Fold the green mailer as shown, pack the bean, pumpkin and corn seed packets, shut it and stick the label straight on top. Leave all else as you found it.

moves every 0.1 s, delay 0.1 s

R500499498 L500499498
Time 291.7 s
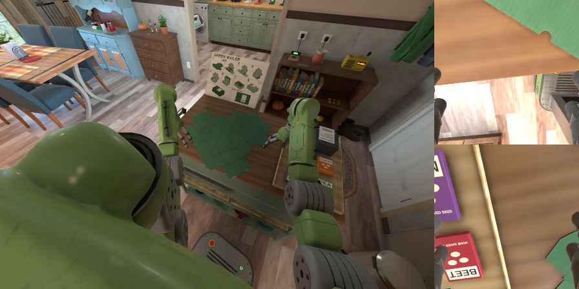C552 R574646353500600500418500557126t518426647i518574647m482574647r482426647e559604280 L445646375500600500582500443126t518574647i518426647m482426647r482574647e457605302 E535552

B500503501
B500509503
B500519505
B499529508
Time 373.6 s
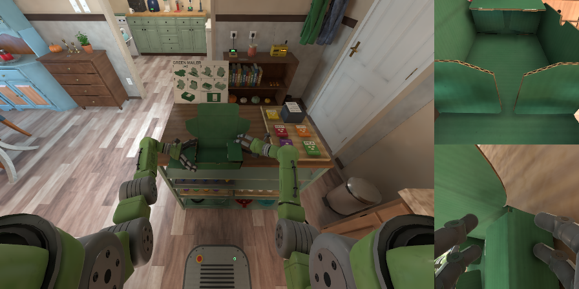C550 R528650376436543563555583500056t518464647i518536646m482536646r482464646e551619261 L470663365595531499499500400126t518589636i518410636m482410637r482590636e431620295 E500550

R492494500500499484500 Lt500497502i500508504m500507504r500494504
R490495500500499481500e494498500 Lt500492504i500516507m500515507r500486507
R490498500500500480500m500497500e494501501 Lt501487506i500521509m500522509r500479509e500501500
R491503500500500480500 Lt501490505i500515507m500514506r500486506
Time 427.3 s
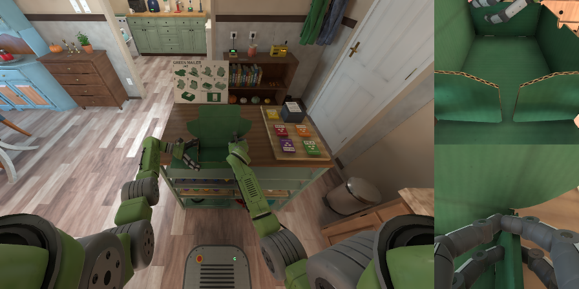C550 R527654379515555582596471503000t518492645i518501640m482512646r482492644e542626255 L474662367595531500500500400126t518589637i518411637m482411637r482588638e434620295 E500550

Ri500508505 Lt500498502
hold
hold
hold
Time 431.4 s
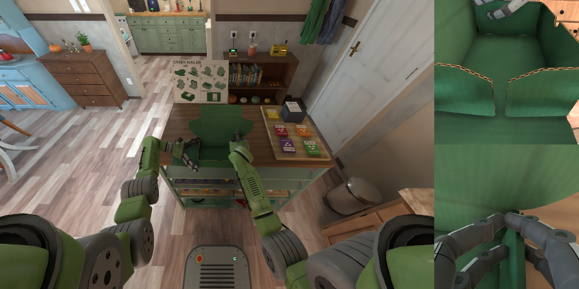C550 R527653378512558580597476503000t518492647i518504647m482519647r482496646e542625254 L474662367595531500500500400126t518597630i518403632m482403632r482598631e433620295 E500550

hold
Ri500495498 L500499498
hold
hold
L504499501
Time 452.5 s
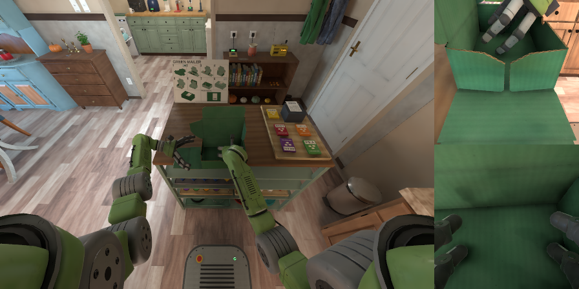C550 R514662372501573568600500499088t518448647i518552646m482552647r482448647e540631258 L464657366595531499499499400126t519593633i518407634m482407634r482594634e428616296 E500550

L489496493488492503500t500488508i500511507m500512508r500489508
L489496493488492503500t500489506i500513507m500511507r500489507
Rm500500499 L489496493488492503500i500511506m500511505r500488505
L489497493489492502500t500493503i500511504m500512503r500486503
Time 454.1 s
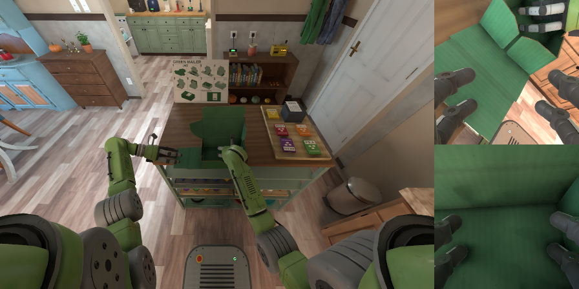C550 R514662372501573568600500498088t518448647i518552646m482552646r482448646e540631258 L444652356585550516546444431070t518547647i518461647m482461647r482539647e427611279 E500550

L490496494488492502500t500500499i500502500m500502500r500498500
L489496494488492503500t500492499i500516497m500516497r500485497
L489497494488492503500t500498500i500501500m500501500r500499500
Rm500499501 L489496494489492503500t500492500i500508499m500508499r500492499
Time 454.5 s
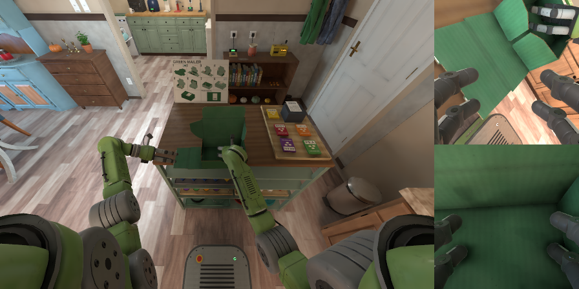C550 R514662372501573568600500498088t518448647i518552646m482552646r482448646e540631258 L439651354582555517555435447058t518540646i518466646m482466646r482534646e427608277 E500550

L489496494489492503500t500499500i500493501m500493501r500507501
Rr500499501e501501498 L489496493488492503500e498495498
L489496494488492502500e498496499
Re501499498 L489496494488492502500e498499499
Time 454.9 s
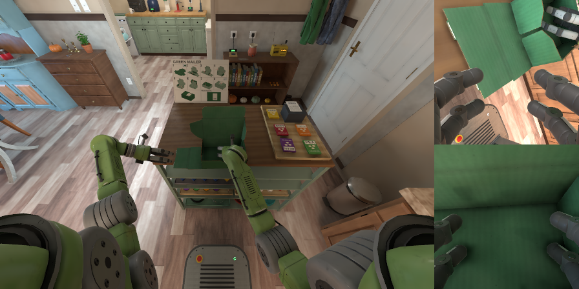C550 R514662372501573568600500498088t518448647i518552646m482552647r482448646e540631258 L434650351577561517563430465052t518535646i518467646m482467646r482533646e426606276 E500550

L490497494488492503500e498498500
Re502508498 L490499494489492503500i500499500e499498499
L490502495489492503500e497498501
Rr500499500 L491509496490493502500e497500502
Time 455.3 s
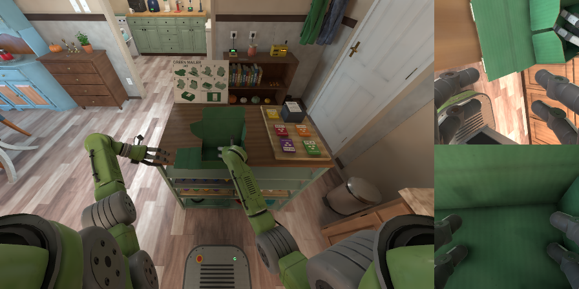C550 R514663372501573568600500498088t518448647i518552646m482552647r482448647e540631258 L429650349573566515568429485055t518536646i518465646m482465647r482535646e426606275 E500550

Re501501499 L494518497492495502500e497506502
Rm500499500e501500498 L497524498495497501500e499511502
Rm500500499e502505497 L500528500
L501528501
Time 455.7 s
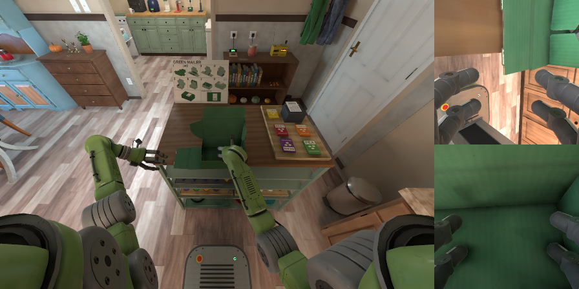C550 R515662372501573568600500498088t518448647i518552646m482552647r482448647e540631258 L426656348571570513570429498055t518536646i518464646m482465647r482535646e425607276 E500550

L502529501
Rm500499501 L502528500
L502529500
L502522500
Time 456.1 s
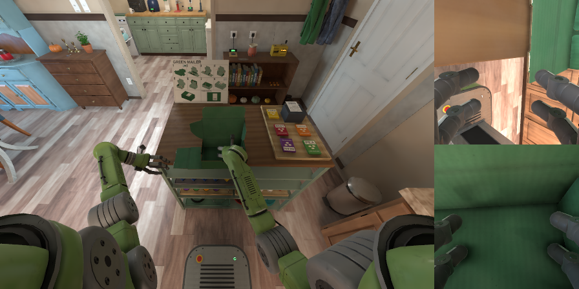C550 R514662372501573568600500499088t518448647i518552646m482552646r482448647e540631258 L426668348571569512570429499055t518536646i518464646m482465647r482536646e424613277 E500550

L502512500
hold
hold
hold
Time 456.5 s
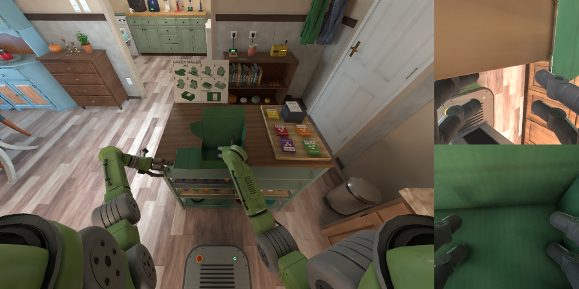C550 R514662372501573568600500498088t518448647i518552646m482552646r482448647e540631258 L426674348571570513570429499055t518536646i518464646m482465647r482536646e424615277 E500550

L510507499500498501500
L519512498500496501500
L525504498500497500500
L523488499
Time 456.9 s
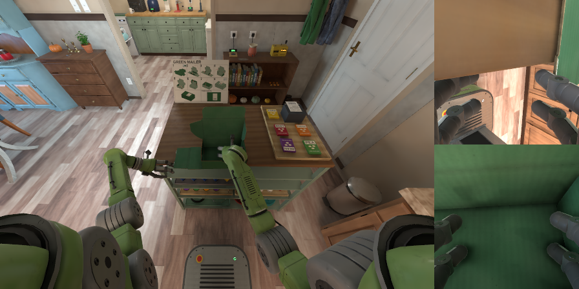C550 R515662372501573568600500498088t518448647i518552646m482552647r482448647e540631258 L431677348570570515571430501055t518535646i518464646m482465647r482536646e427618275 E500550

Rr500498500 L519475500t500503501
L518469501t500507501
Rm500496500r500493500 L519465502500501501500t500508502e509490495
Rr500493500 L520466503502502501500t500508501e509492495
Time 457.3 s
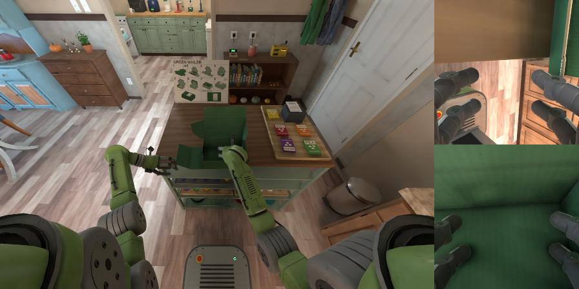C550 R515662372501573568600500498088t518448647i518552646m482554647r482452646e540631259 L438667348570570516570429501053t518534646i518464646m482465647r482536646e431615272 E500550

Rm500496501r500493500e501505498 L520470506507506502500t500505501e505494498
Rr500493500 L518477510513509503500
R502511497m500497501 L517482516516507503500
L515485522516502502500t500501500
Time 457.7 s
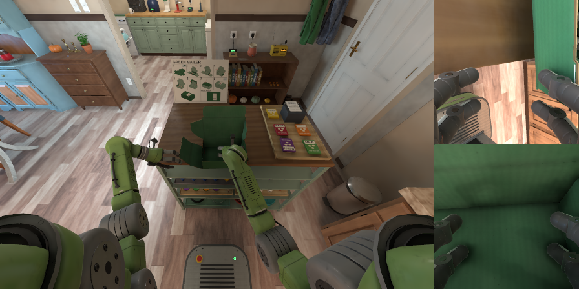C550 R515662372501573568600500498088t518448647i518552646m482552647r482450646e540631259 L445655351569570519572432487059t518539647i518464646m482465647r482536646e434613270 E500550

Rr500493501 L512489528512494501500t500499500
L509493531509487499500
Rr500492501 L505494530506483496500t500499499
Rr500492500 L503495527504481495500t500499499
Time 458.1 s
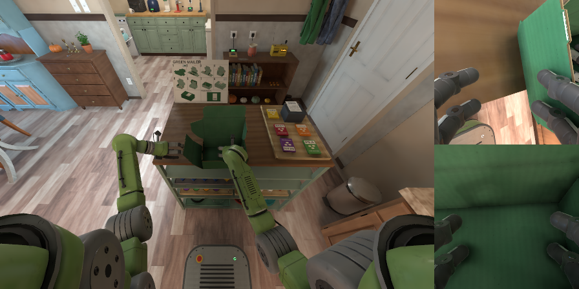C550 R515662372501573568600500498088t518448647i518552646m482552647r482450647e540631258 L449651363566566537574435483058t518538647i518464646m482465647r482535646e436616269 E500550

L503494525504480494500t500498499
Rr500491499 L507494523504480494500t500499500r500501500
L518492518506483496500r500502500
L530490512507487498500
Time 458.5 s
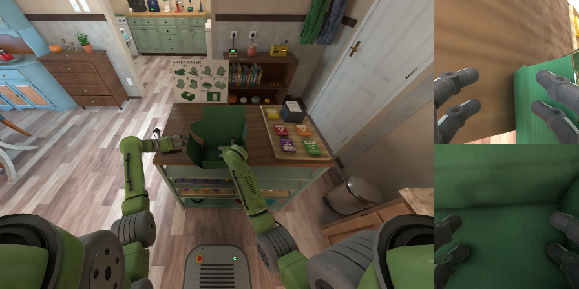C550 R515662372501573568600500498088t518448647i518552646m482552647r482449647e540631258 L451648374558559556571430499056t518536646i518464646m482465647r482535646e438618267 E500550

Rr500490499 L537490505
L540493502502497500500r500502501
L539498501
L537502501
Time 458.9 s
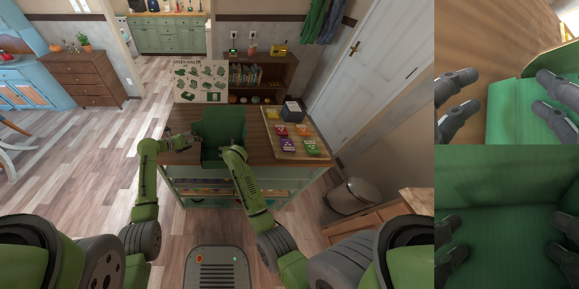C550 R515662372501573568600500498088t518448647i518552646m482552647r482449647e539631259 L466645376553555564571430501056t518536646i518464646m482465647r482536647e443620261 E500550

L530505500500500503500
Rr500490499 L523507500500500508500r500506501
L515509500500500514500
L510509500499500518500r500504500
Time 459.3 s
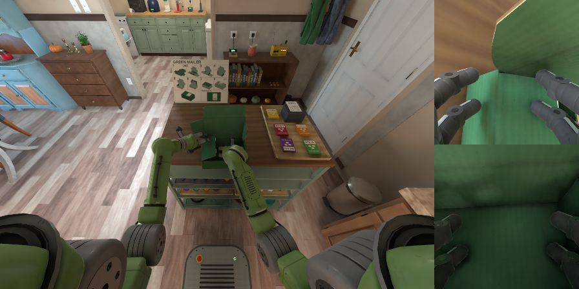C550 R515662372501573568600500498088t518448647i518552646m482552647r482448647e540631258 L477647377549558564576435501056t518536646i518464646m482465647r482536647e446620260 E500550

L508510500499500520500
L507510501499500521500r500501500
L506511500499500521500r500499500
L506509500500500520500r500498500
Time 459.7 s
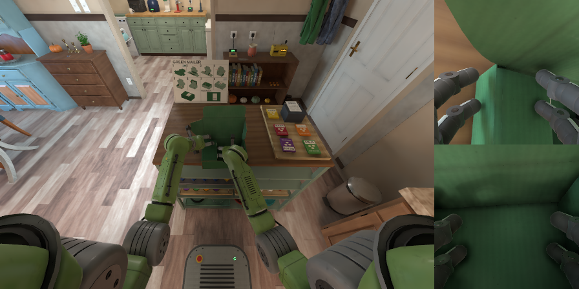C550 R515662372501573568600500498088t518448647i518552646m482551647r482447646e539631259 L479651377531570564591458502056t518536646i518464646m482464647r482540647e449619261 E500550

L504506500500500513500r500497500
Rm500499500 Lr500497500
Lr500497500
Rr500492500 L499501500r500496500
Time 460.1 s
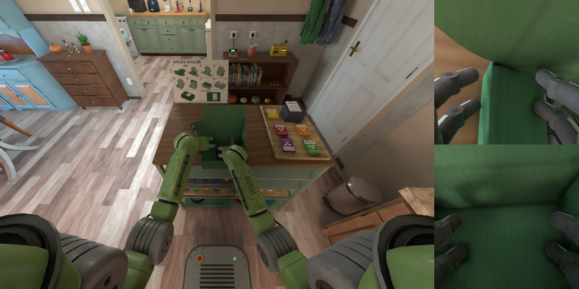C550 R515662372501573568600500498088t518448647i518552646m482551647r482447646e539631258 L480653377520574564596472502056t518536646i518464646m482465647r482539647e451618263 E500550

L499502500500500501500t500497500i500503500m500503500r500499500
L500505499500499504500t500495500i500505500m500505500r500500499
Rr500492500 L502508498499499508500t500495500r500500499
Rm500500501 L502510497499499510500t500495500i500505500m500505500r500499500
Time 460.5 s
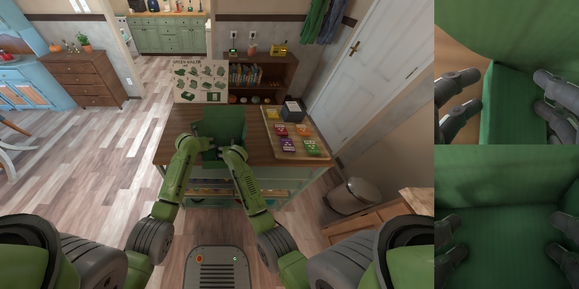C550 R515662372501573568600500499088t518448647i518552646m482551646r482447647e539631258 L481654376518575564597475502050t518533647i518467646m482467647r482539646e451619263 E500550

Rr500493500 L502509497500500510500t500495500i500505500m500505500r500500501
L501507497500500509500t500495500i500505500m500500499
L500506497500500508500t500495500i500505500m500499500
L499506497500500508500t500495500i500505500r500499500
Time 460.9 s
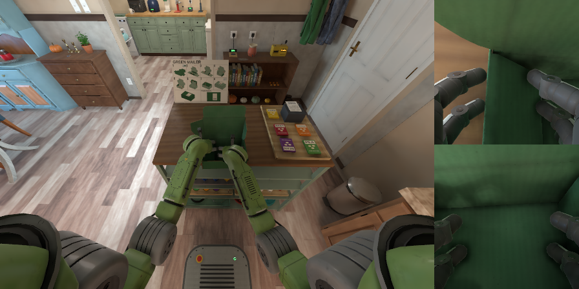C550 R515662372501573568600500499088t518448647i518552646m482552647r482448647e539631259 L481657375507577563599488503039t518527647i518473646m482470646r482541647e453619263 E500550

L499507497500500508500t500495500i500505500r500500499
L498506498500500507500t500495500i500499500
L498506498499500506500t500495500i500499500
Rr500493499 L498506497499500505500t500494498i500511497m500510498r500489499
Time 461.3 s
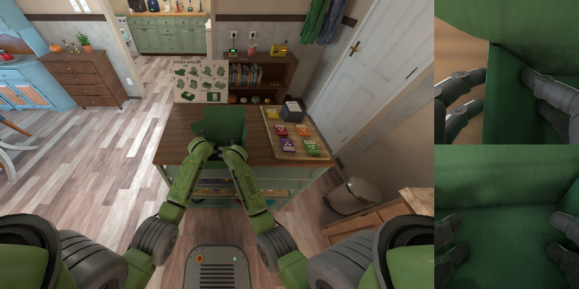C550 R515662372501573568600500499088t518448647i518552646m482552647r482448647e539631258 L480659374500577564600498503031t518522647i518474647m482469647r482542646e454619263 E500550

L497505497499500505500i500511497r500490500
Rr500493499 L497504498t500495498i500511498m500510498r500491500
L497503499500500500500t500493498i500510498m500507499r500493500
L497503498t500492498i500510498m500506499r500494499
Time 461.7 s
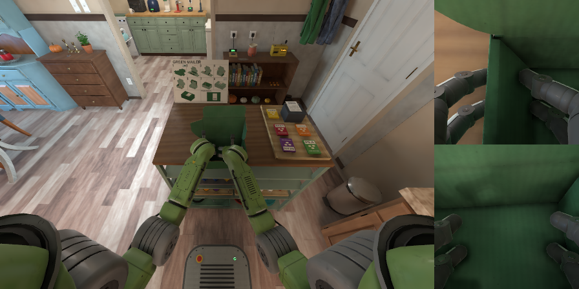C550 R515662372501574568600500498088t518448647i518552646m482552647r482448646e539631258 L480660373495578563600504503023t519519646i518480646m482478645r482533646e455620263 E500550

L497503498500500498500t500491498i500511497m500507499r500493499
Rm500501500 L497502499t500490497i500512497m500507498r500491498
L497500499t499490497i500513496m500508498r500491498
L497500499500500499500t499488496i500514496m500509497r500491498
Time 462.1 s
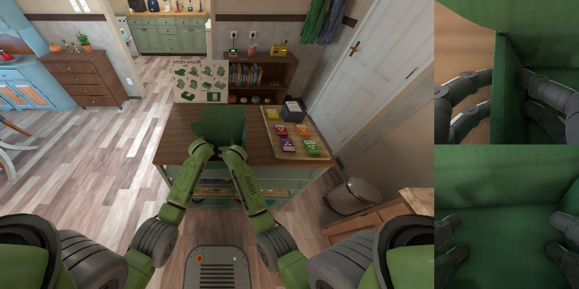C550 R515662372501573568600500498088t518448647i518552646m482552647r482448646e539631258 L479661373497577563600502503017t519516646i518484645m482483644r482526645e454620262 E500550

L496500499500500498500t499487495i500514495m500509497r500491498
L497500499500500497500t500486495i500515495m500510497r500490498
Rm500501500 L497500499500500496500t500485494i500516494m500510496r500489497
Rr500494500 Lt500484493i500517493m500512495r500488496
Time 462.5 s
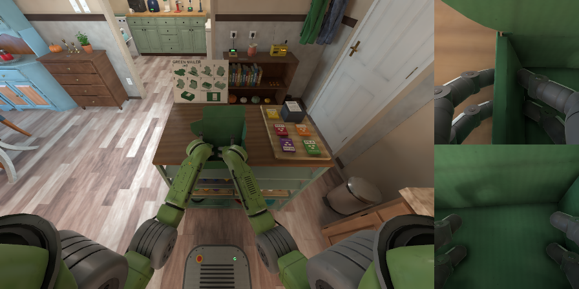C550 R514662372501574568600500499088t518448647i518552646m482551646r482447646e539631258 L478661373499577563600499503015t519516646i518485646m482485644r482524645e453620261 E500550

hold
L498500500t500482492i500519492m500514494r500486495
hold
Rr500495500 Lt500480491i500521490m500516493r500484494
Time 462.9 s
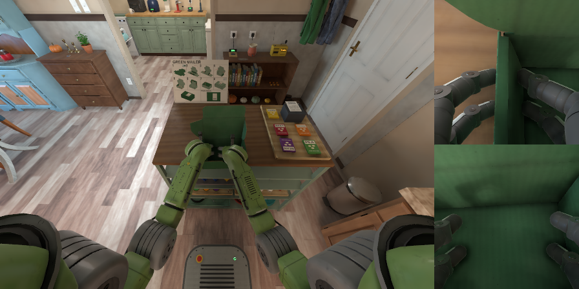C550 R514662372501574568600500499088t518448647i518552646m482551646r482447646e539631258 L478661373501577563600497502014t519516646i518486645m482485644r482523645e453620261 E500550

Rm500502500
Lt500479490i500523489m500518492r500482493
Rr500495501 Lt500484493i500518492m500514494r500486495
Rm500502501 Lt500495498i500506498m500505498r500496499
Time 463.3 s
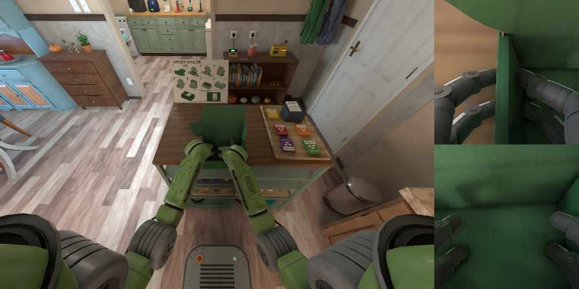C550 R514662372501574568600500499088t518448647i518552646m482552646r482448646e539631258 L478661373501577564600497502012t519514646i518486645m482486644r482520644e453620261 E500550

L500500499499499501500t500502500i500499500m500498500r500504501
L502501499499499502500t500503500i500497500m500497500r500506501
L502501500500500502500t500503500i500497500m500497500r500505500
Rr500494500 Lt500503500i500497500m500497500r500505500
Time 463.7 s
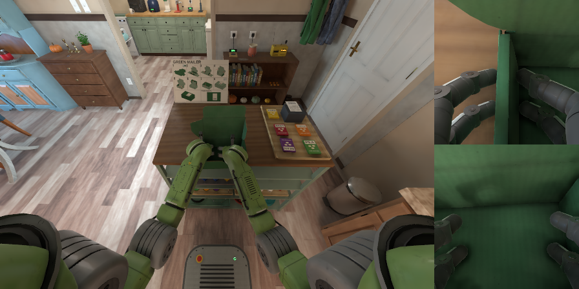C550 R515662372501574568600500499088t518448647i518552646m482552647r482448647e540631258 L478661373499578563600499503016t519516646i518484645m482484644r482523644e453620261 E500550

Rm500501500 Lt500505501i500496501m500496501r500505501
Li500496500
Lt500503500i500498500m500499500
Rr500494499 Lt500501500r500501500
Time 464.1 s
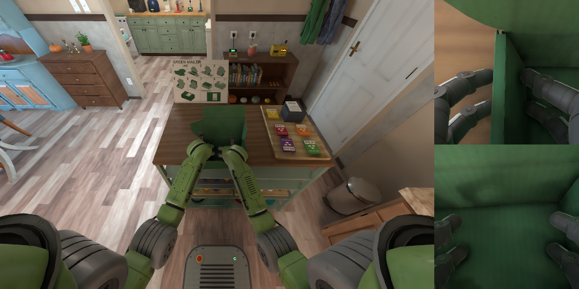C550 R514662372501573568600500499088t518448647i518552646m482552647r482448647e539631259 L478661373499577563600500503025t519521646i518480646m482480644r482529645e453620261 E500550

hold
L499501500
L499502500r500499500
hold
